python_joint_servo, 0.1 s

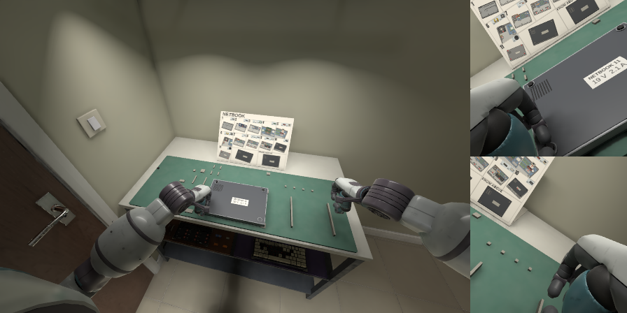R joints 57 67 -66 124 31 -64 65, 596 -279 142, 7 0 -100, 100 0 7, 4, tips 24 41 133, 26 76 135, 9 54 93. L joints 8 37 -16 125 19 -75 33, 522 247 36, -2 -4 -100, -100 0 2, 0, tips 24 -43 133, 27 -71 135, 9 -55 81. Torso joints 554. Base. Head 13 41. Camera 130 19 722, 74 17 -65, 22 -98 0
right.servo_j([0.997, 1.169, -1.161, 2.166, 0.540, -1.115, 1.135])
right.gripper.move(0.004)
right.move_thumb(0.024, 0.041, 0.133)
right.move_index(0.026, 0.076, 0.135)
right.move_middle(0.009, 0.054, 0.093)
left.servo_j([0.143, 0.650, -0.273, 2.177, 0.329, -1.314, 0.581])
left.gripper.move(0.000)
left.move_thumb(0.024, -0.043, 0.133)
left.move_index(0.027, -0.071, 0.135)
left.move_middle(0.009, -0.055, 0.081)
torso.move(0.554)
base.move(0.000, 0.000, 0.000)
head.move(0.224, 0.714)

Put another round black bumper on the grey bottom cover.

right.move_thumb(0.024, 0.040, 0.133)
right.move_index(0.026, 0.075, 0.135)
right.move_middle(0.009, 0.054, 0.092)
left.servo_j([0.139, 0.648, -0.275, 2.172, 0.324, -1.305, 0.580])
left.move_thumb(0.025, -0.047, 0.131)
left.move_index(0.028, -0.068, 0.134)
head.move(0.223, 0.714)
